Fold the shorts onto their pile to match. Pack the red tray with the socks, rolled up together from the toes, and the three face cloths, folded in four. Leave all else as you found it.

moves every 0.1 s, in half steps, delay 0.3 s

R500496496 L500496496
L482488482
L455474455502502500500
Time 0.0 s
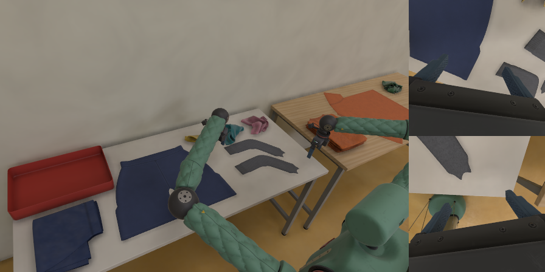C540 R685755530500600500571500570110e797672477 L539746515500600500571500570110e503707394

R500496496 L436462436504504502500
L432458430502506502500e467488443
L434460432502506502500e471486445
L434462434e471492441
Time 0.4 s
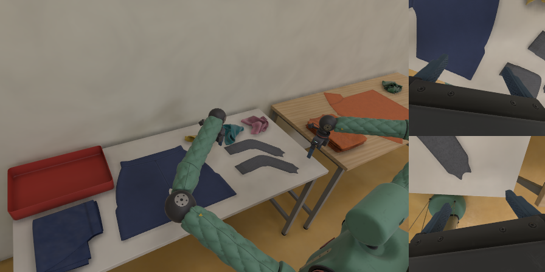C540 R685755530500600499571500570110e797672477 L533743510500600501572500569110e500706390

L436464434502504500500e473494443
L434460434502506500500
L432458432502506502500
L434462432502504502500
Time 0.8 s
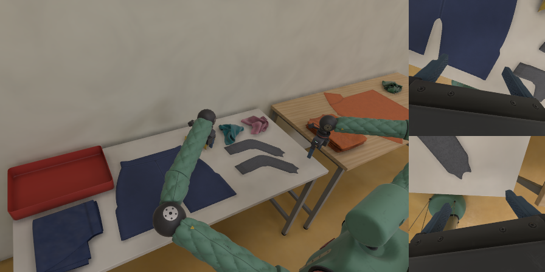C540 R685755530500600500571500570110e797673477 L519735496498600502574500567110e492703375

L434462432500504502500e483492446
L434462432500504502500e485490446
L432460432502506502500e485492444
L434460434e487496446
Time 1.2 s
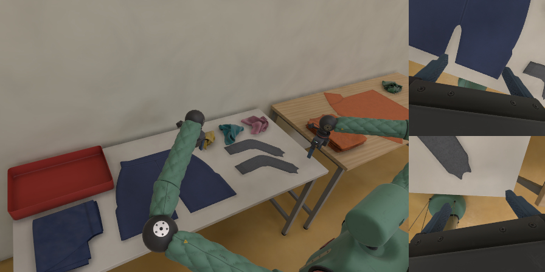C540 R685755530500600500571500570110e797672477 L505727483497600504577499564110e486702360

L432460432502504502500e489496448
L432460432502504502500e491494450
L434462432502506502500e491498452
L434460432e493498454
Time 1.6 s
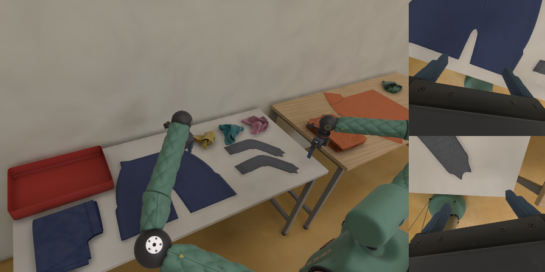C540 R685755530500600500571500570110e797673477 L490720469496600505579500561110e482699346

L432460430502504502500e495494454
L432462432502504502500e497496454
L432462432502506502500e497498460
L432462432502506502500e499490460
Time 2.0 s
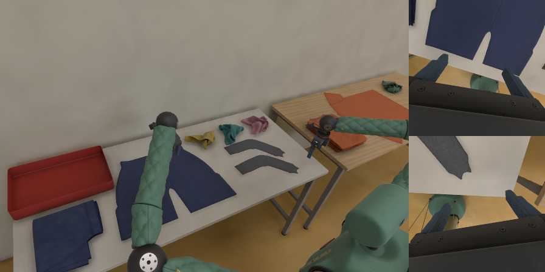C540 R685755530500600500571500570110e797672477 L476712456496600507581500559110e480698334

L434460432502504502500e505470454
L434460432502504502500e507468456
L434460432502504502500
L432460432502504502500
